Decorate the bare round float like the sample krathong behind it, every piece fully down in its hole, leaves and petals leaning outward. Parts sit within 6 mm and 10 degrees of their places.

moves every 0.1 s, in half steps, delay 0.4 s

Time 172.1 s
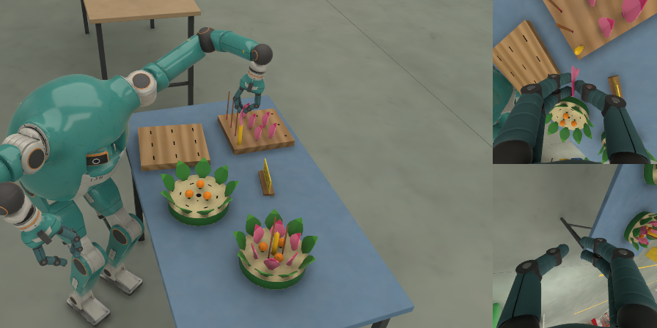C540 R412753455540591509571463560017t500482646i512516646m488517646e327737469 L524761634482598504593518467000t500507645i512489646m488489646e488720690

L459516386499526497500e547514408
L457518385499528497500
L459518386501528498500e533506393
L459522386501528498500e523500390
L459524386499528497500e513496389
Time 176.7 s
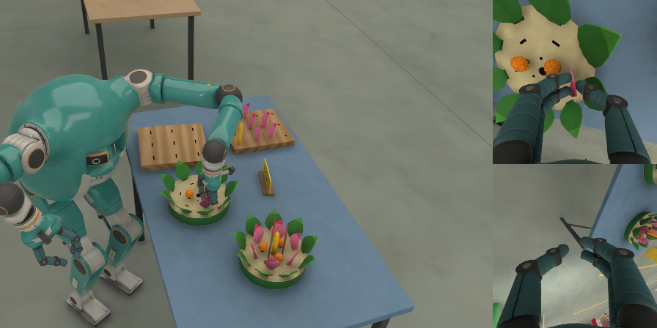C540 R412753455540591509571463560017t500482646i512516646m488517646e327738469 L496794550495599514542515411004t500509645i512488646m488488646e509736616

L502472494
L506460496500496500500
L511456504500488500500
L522466535500478500500
L534480570497468501500
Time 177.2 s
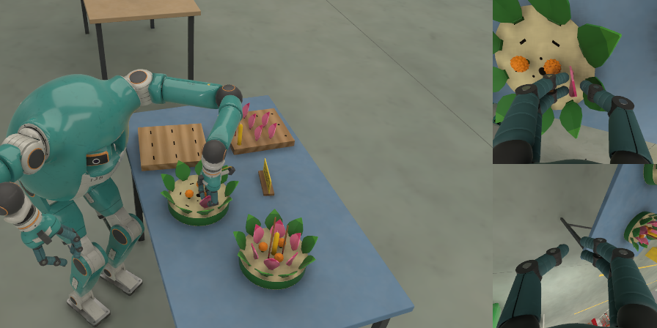C540 R412753455540591509571463560017t500482646i512516646m488517646e327738469 L497793550495599514542515411016t500517645i512483646m488484646e509736615

L544490596497464503500
L550494606497464503500
L550494611499466502500
L550496611501468503500e488488616
L550496611501470503500e478484613
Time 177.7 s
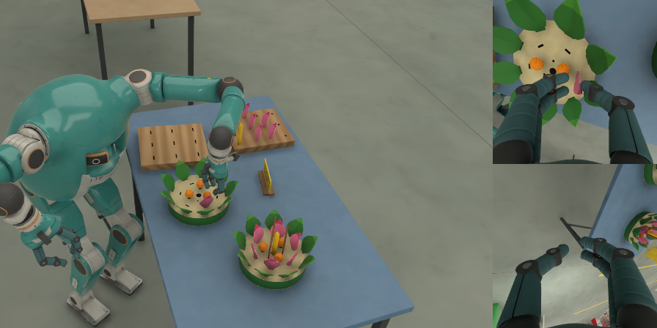C540 R412753455541591509571462560017t500482646i512516646m488517646e327738469 L501784557493599512556514418016t500517645i512483646m488484646e510732624

L552496611499470502500e471482602
L552498611501472504500
L551498609501472504500
L550498611501472503500
L550498611501472503500
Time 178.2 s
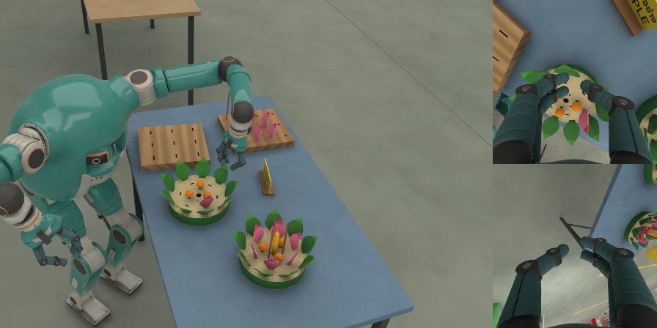C540 R412753455541591509571462560017t500482646i512516646m488517646e327738469 L514782587488599508578514439016t500517645i512483646m488484646e509729656

L551498609501472503500
L551498609501474504500
L553500610501474504500
L553500610503472503500
L552500611503470503500
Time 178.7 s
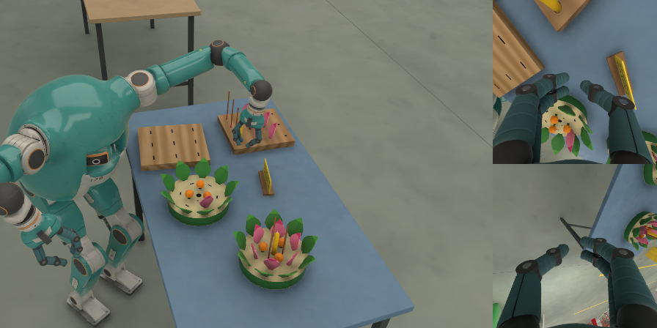C540 R412753455541591509571463560017t500482646i512516646m488517646e327738469 L527782614483599504590517460016t500517645i512483646m488484646e498726679

L550500611503470505500
L552502611504470506500
L553502610504468506500
L549504602504466506500
L543508594506464506500e529516467
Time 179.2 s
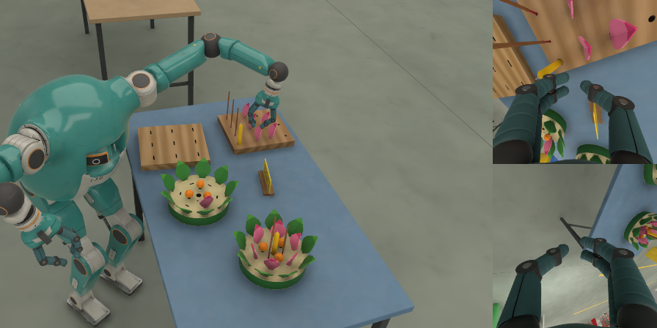C540 R412753455541591509571463560017t500482646i512516646m488517646e327738469 L542781648478598499597521488016t500517645i512483646m488484646e491724688

L529514566506470506500
L515516532503480503500
L505514512
L503504505503498499500
hold
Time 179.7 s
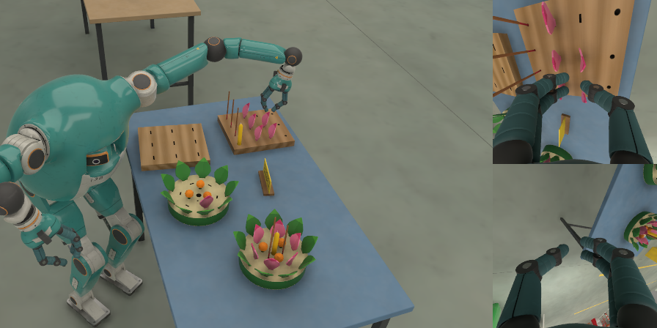C540 R412753455541591509571463560017t500482646i512516646m488517646e327738469 L554782677473596494594528520016t500517645i512483646m488484646e495727684

L501500498
hold
hold
hold
hold
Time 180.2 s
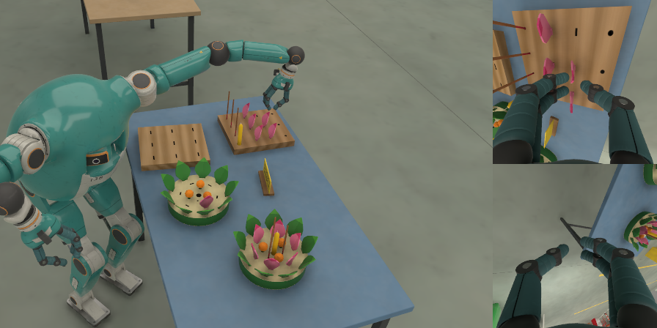C540 R412753455540591509571463560017t500482646i512516646m488517646e327738469 L556784682472596494592528529016t500517645i512483646m488484646e497729682

L497514497
L493530496499500502500
L489540496
L487542496t500497500i500504500m500503500
L490532497t500496500m500504500
L494522498i500504500m500504500
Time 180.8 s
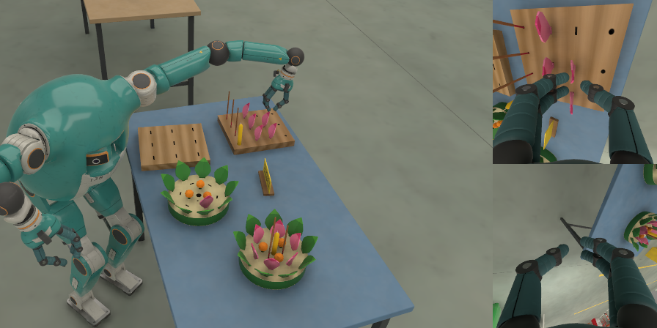C540 R412753455540591509571463560017t500482646i512516646m488517646e327737469 L555787681472596494592528528016t500517645i512483646m488484646e497729682

L496512499t500496500i500505500m500504500
L498506499t500496500i500502500m500504500
Li500499500m500499500
L500504500t500496501
Lt500496501
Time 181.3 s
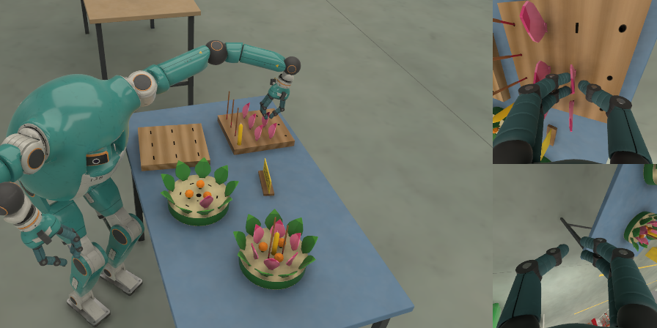C540 R412753455540591509571463560017t500482646i512516646m488517646e327738469 L553795680472596494591529528010t500514645i512487646m488487646e495730685

Lt500496500
Lt500498498i500503499m500503499
Lt500496497i500507498m500506498
L500496500t500492496i500510497m500509497
L500484500t500491496i500508497
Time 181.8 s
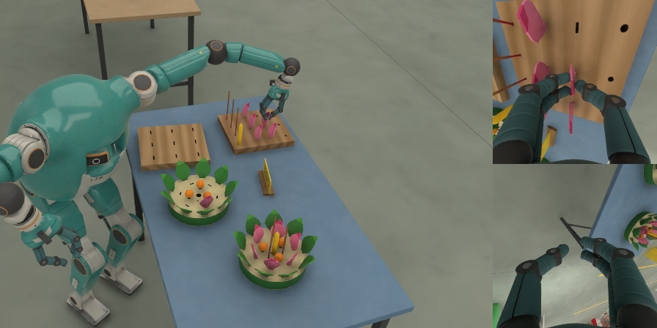C540 R412753455540591509571463560017t500482646i512516646m488517646e327738469 L552796680472596494591529528005t500508646i512486647m488486647e495730685

L500466500
L500446500501502498500m500507498
L497432495499508497500
L485426474496526494500
L470426450490544491500
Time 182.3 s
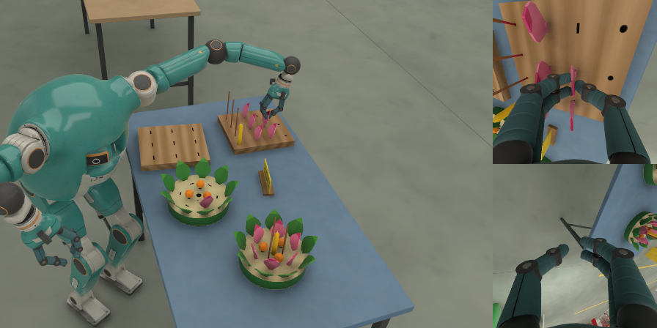C540 R412753455540591509571463560017t500482646i512516646m488517646e327738469 L552793680472596494591529528001t500507645i512489646m488489646e495730685

L453438426489556488500
L442454408491560489500
L436470397492558491500
L435478395492556491500
L436484393492554493500
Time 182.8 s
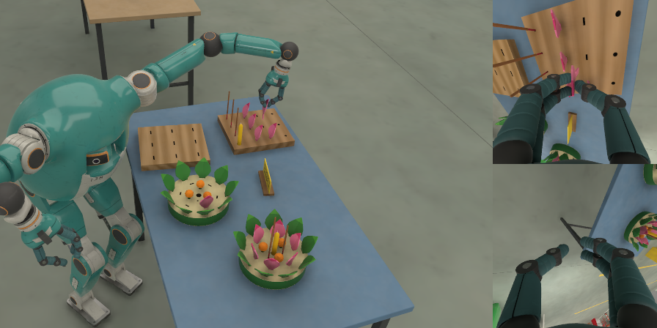C540 R412753455540591509571463560017t500482646i512516646m488517646e327737469 L548775673476597496597524505001t500507645i512489646m488489646e490724689

L434488392494552494500
L434492392496550494500
L435494395496548494500
L436496393496548494500
L436496393497548495500e544506449
